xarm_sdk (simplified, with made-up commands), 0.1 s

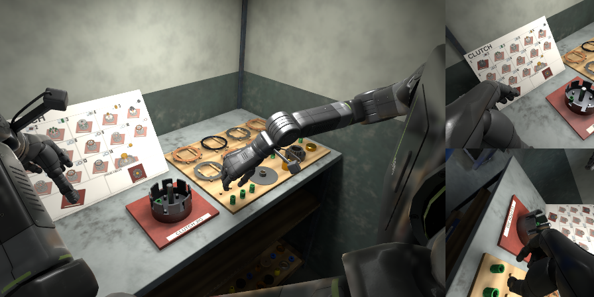R 411 -203 831, 29 -19 -94, 56 83 0, 16, tips 15 25 125, 15 69 126, 7 43 74, -10 40 66, -22 39 60. L 593 147 1014, -17 -30 -94, -87 49 0, 96, tips 15 12 123, 21 -106 124, 4 -106 125, -13 -107 122, -28 -104 102. Base. Camera 132 371 1349, 41 -74 -52, -87 -50 2
right.set_servo_cartesian([411.0, -203.0, 831.3, 179.9, 20.1, 145.9])
right.set_gripper_position(139)
right.move_thumb(15.1, 25.1, 124.5)
right.move_index(15.4, 68.6, 125.5)
right.move_middle(6.5, 43.1, 73.7)
right.move_ring(-9.8, 40.3, 65.8)
right.move_little(-21.7, 39.3, 59.7)
left.set_servo_cartesian([593.2, 146.7, 1013.9, 180.0, -19.9, -119.2])
left.set_gripper_position(850)
left.move_thumb(15.1, 12.0, 123.1)
left.move_index(21.1, -105.7, 124.2)
left.move_middle(4.0, -106.2, 125.3)
left.move_ring(-12.6, -106.9, 121.5)
left.move_little(-28.1, -104.4, 102.2)
base.move(0.0, 0.0, 0.0)

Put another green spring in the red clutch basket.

right.set_servo_cartesian([410.7, -202.8, 828.0, 179.9, 20.1, 145.9])
right.set_gripper_position(136)
right.move_thumb(15.3, 25.0, 124.5)
right.move_index(15.4, 68.4, 125.5)
right.move_middle(6.5, 43.2, 73.9)
right.move_ring(-9.8, 40.3, 65.9)
right.move_little(-21.5, 39.3, 59.8)
left.set_servo_cartesian([593.1, 146.9, 1013.8, 179.9, -19.9, -119.1])
base.move(-0.1, 0.0, 0.0)
